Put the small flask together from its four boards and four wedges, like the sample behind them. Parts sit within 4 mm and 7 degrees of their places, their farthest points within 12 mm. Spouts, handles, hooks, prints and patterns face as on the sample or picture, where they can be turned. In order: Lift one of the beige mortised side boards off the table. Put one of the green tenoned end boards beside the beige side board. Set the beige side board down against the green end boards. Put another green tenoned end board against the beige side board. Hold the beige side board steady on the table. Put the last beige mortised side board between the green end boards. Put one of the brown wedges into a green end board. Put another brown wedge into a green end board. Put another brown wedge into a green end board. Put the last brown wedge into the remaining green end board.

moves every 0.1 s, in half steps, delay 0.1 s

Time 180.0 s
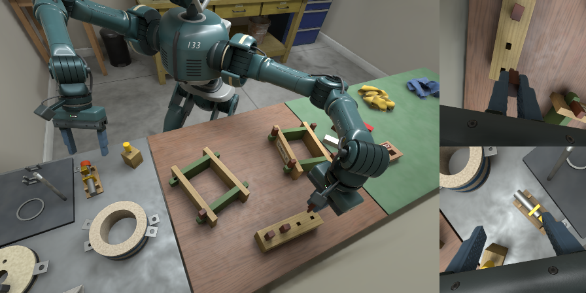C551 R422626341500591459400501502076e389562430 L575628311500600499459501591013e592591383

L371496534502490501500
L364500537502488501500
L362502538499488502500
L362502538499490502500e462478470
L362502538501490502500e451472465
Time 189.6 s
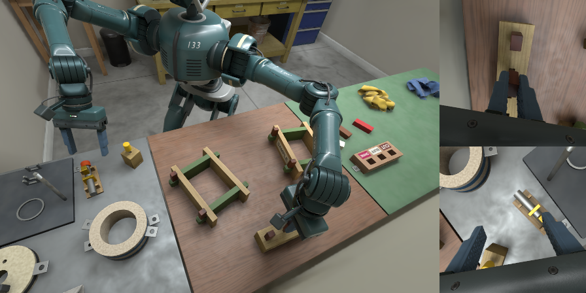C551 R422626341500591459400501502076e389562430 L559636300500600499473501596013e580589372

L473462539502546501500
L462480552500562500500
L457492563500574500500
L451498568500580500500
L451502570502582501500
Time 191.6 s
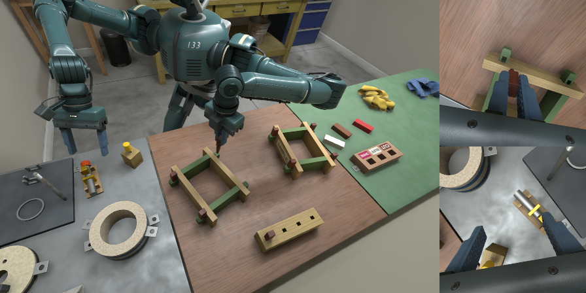C551 R422626341500591459400501502076e389562430 L514629363500600499570499429013e587587378

L494506507500508500500
L498502501
hold
hold
hold
L500508500
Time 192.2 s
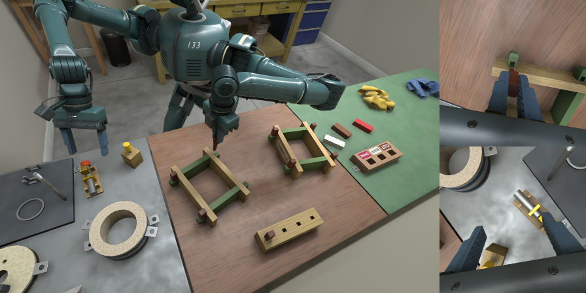C551 R422626341500591459400501501076e389562430 L513630365500600499563499422013e586588377

L501518498
L502528499500498500500
L502532501
L500530500
L501528498
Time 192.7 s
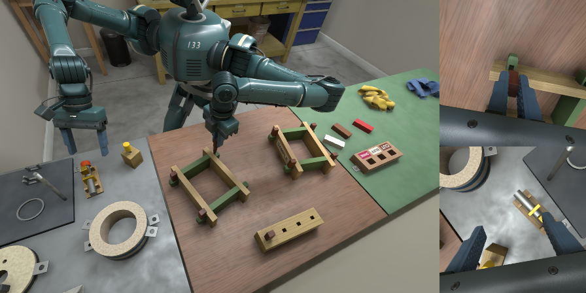C551 R422626341500591459400501501076e389562430 L513635365500600499564500423013e586589377

L501526498501500498500
L501530498502500499500
L501532498
L501532496502500499500
L503532497
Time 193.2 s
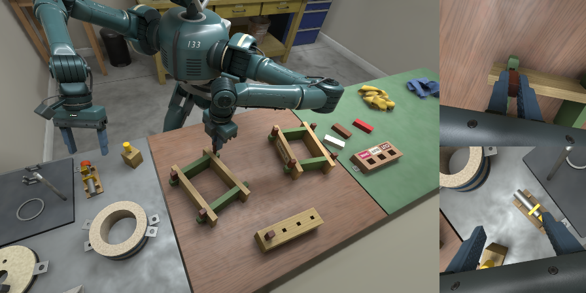C551 R422626341500591459400501501076e389562430 L513639365500600499564500423013e586591377

hold
hold
hold
L502534499503498497500
L502544501
L502548501
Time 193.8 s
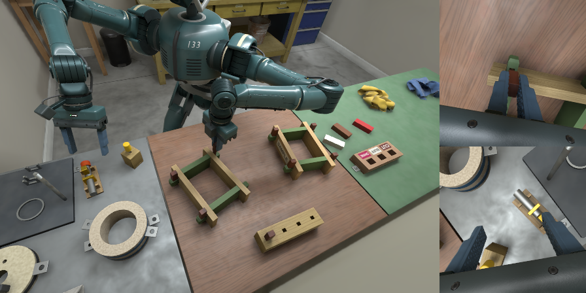C551 R422626341500591459400501501076e389562430 L512640364500600500564500423013e586591377

L502548501
L502554501
L504562501
L500504494502500501500
hold
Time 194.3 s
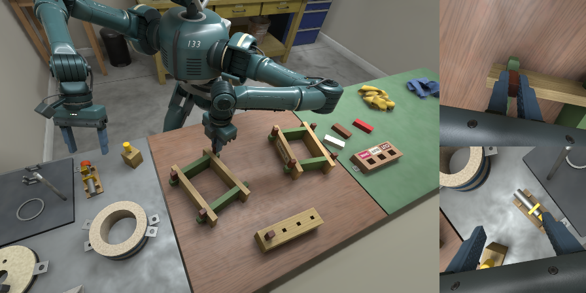C551 R422625341500591458400501501076e389562430 L512642365499600498564499424013e587592377

hold
hold
hold
L501504498
L501512498500500500500
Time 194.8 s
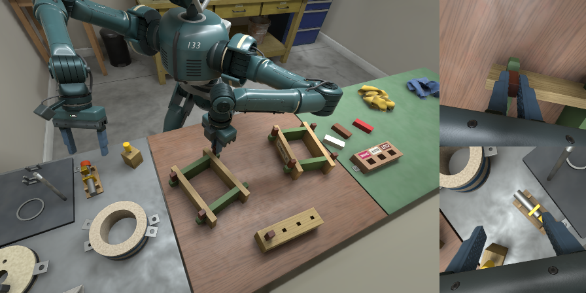C551 R422626341500591459400501502076e389562430 L512642364500600500564500423013e586592377

L502520499501500498500
L502530499503500497500
L504542499
L504554499
L504554499
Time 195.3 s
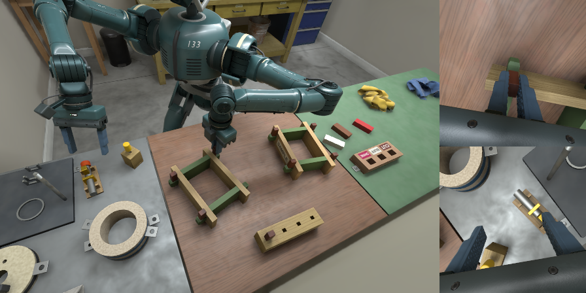C551 R422625341500591459400501501076e389562430 L512644364500600499564500423013e587593377

L504548499505500495500
hold
L504538499
L504528499503500497500
L502516501
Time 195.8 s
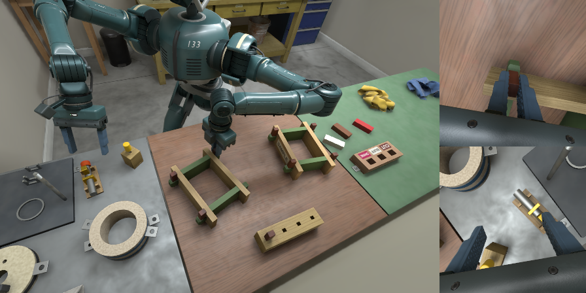C551 R422626341500591459400501501076e389562430 L512646364500600499564500423013e587594377

L502508501
L502504501501500498500
hold
L502504501
hold
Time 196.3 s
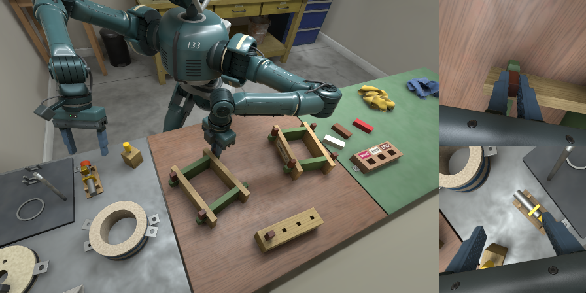C551 R422626341500591459400501502076e389562430 L512646364500600500564500423013e586594377

hold
L502502501500498500540
L502502501500498500540
L500500500500500500540
L499496502500500500540
L500488500500500500540
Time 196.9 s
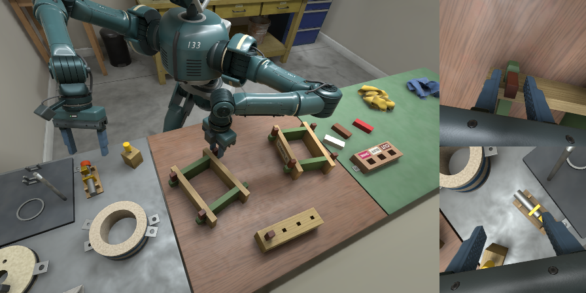C551 R422626341500591459400501501076e389562430 L513646364500600500565500424036e587594377

L500476500
L501462496500492500500e498480501
L504454493500482500500e498482501
L508458484500464500500e501486504
L512470478501446498500
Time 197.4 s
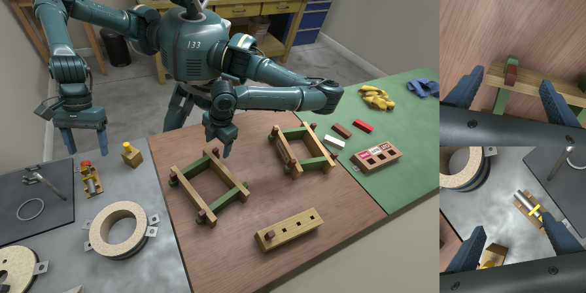C551 R422626341500591459400501502076e389562430 L513638363500600500569500428076e586591377

L516482471500430500500
L517492467500420500500
L517498465500414500500
L517498465498414499500
L518498463498414499500
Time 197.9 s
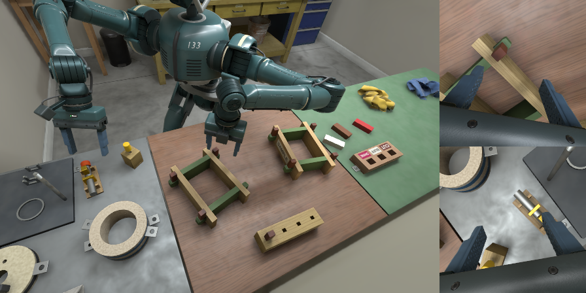C551 R422626341500591459400501501076e389562430 L517634356500600500598500483076e588590378

L518498463500414500500e503498503
L517498465500414500500e501494502
L519496466500414500500e501496502
L519498466498416499500e503500503
L517498465498414499500e500498500
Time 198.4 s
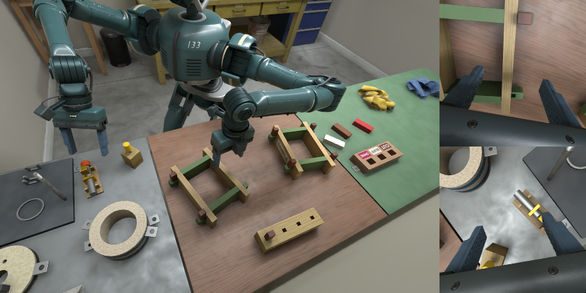C551 R422626341500591459400501502076e389562430 L522633346500600500582500557076e588590379

L517498465500414500500
L517496465500414500500
L517498465500414500500
L517496465498414499500
L520496464498414499500
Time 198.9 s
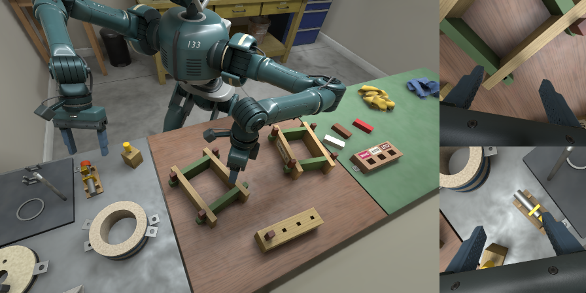C551 R422626341500591459400501501076e389562430 L526632337500600500518500598076e588590379

L520496464498414499500
L517498465500414500500e495492497
L517498465500414500500e493488496
L517496465500414500500
L517496465500414500500
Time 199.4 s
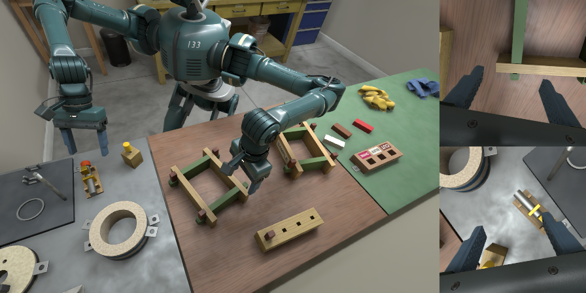C551 R422626341500591459400501501076e389562430 L531631328500600499443501582076e587589378

L517498465498416499500
L519498466498414499500
L519498466500414500500
L517496465500414500500
L517496465498414499500e486490490
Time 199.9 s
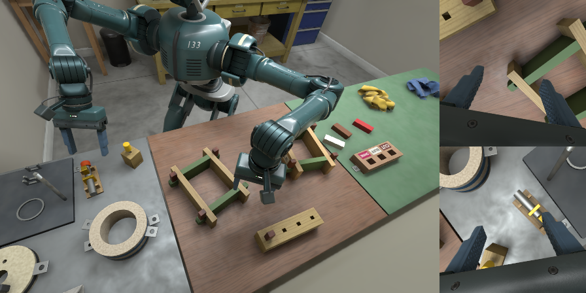C551 R422626341500591459400501501076e389562430 L536631320500600499403500526076e584588376

L517496465498416499500e487488493
L517496465500414500500
L517498465500414500500
L517498465500414500500
L517498465498416499500
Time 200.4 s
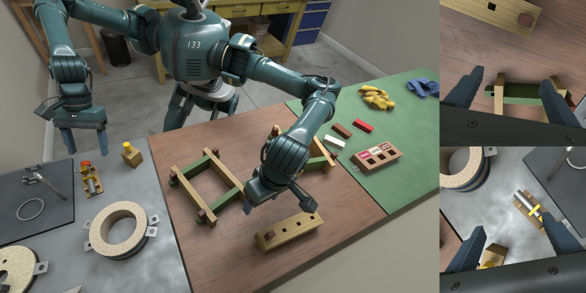C551 R422626341500591459400501502076e389562430 L540630311500600500413500450076e580586373

L517498465498414499500
L517498465498414499500
L517496465500414500500
L517498465500418500500e472488487
L516504471500428500500
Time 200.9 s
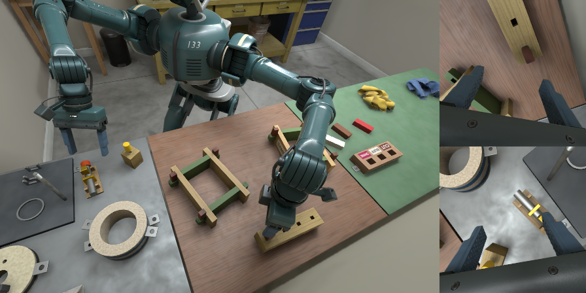C551 R422626341500591459400501502076e389562430 L546629301500600500481500402076e575586369

L512508476498440499500
L508512484498460499500
L504512491500478500500
L503508497
hold
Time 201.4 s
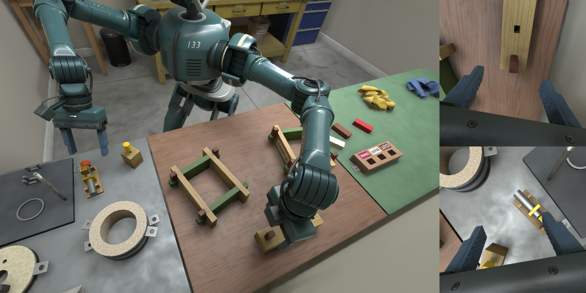C551 R422626341500591459400501501076e389562430 L548631295500600500527500404076e571585367

L500500500
hold
L498502499500500500460
L498514499500500500460
L496530499500500500460
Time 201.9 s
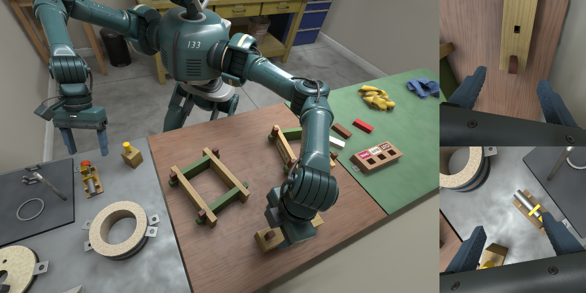C551 R422626341500591459400501501076e389562430 L548632295500600500528500404065e570585367

L498550499500502500460
L498560499500502500460
L500550500500500500460
L500530500500500500466
L500514500
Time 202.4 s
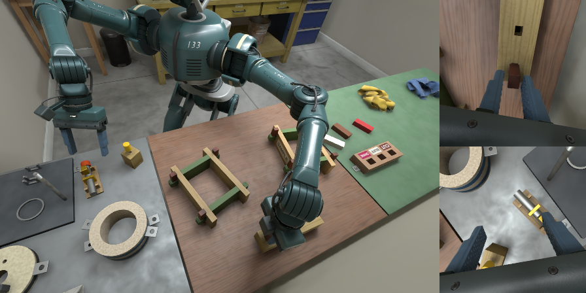C551 R422626341500591459400501501076e389562430 L548644295500600500527500404020e571590366

hold
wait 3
L500502500
L500492500
L500478500
L500454500
